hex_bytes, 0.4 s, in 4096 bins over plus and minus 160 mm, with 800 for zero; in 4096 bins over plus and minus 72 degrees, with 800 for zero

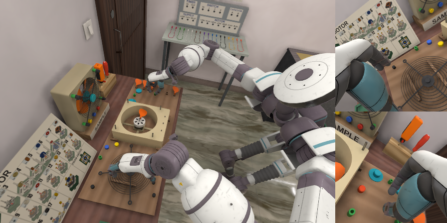R -4 753 830, -7 100 5, -96 -8 25, 8, tips 21 38 153, 24 78 155, 9 54 91. L -52 680 274, 0 100 0, 98 0 -18, 119, tips 22 14 152, 30 -130 154, 6 -130 154. Base. Camera 1697, 8 74 66, 99 -11 0

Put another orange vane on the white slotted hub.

38879196181581E7E9EE78008008008008008008007FE80D800800800800800800000800800800800800800800800800800800800
